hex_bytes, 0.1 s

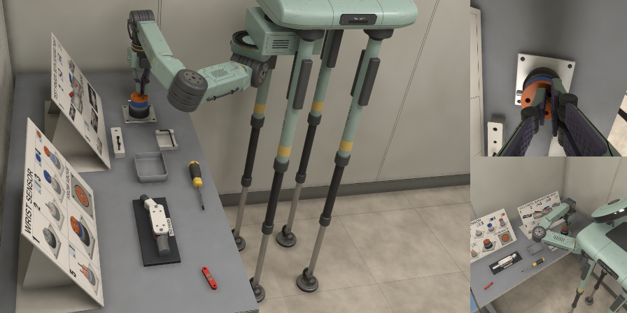R -213 974 1683, 0 100 0, 92 -1 40, 5. Base. Camera 1075, 7 59 81, 99 -11 0

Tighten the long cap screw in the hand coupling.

8008008007F67FEAB8F25800800800
